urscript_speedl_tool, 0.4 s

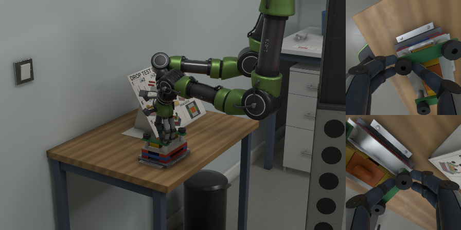R -34 736 1955, -1 100 4, -23 -4 97, 24, tips 0 -22 146, 12 19 147, -12 20 147. L -32 736 1812, 3 100 -4, -50 5 87, 25, tips 0 23 146, 12 -19 147, -12 -18 147. Base. Camera 848, 0 34 94, 100 0 0

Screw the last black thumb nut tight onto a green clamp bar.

speedl(in_tool([0.002, 0.000, 0.000, 0.01, 0.00, -0.17]), a=5) # right
rq_move(247) # right
set_thumb([0.000, 0.050, -0.026]) # right
set_index([0.000, -0.046, -0.022]) # right
set_middle([0.000, -0.044, -0.020]) # right
speedl(in_tool([0.000, 0.001, 0.000, -0.01, 0.00, -0.18]), a=5) # left
rq_move(247) # left
set_thumb([0.000, -0.057, -0.029]) # left
set_index([0.000, 0.047, -0.022]) # left
set_middle([0.000, 0.048, -0.023]) # left
set_base([0.000, 0.000, 0.000])
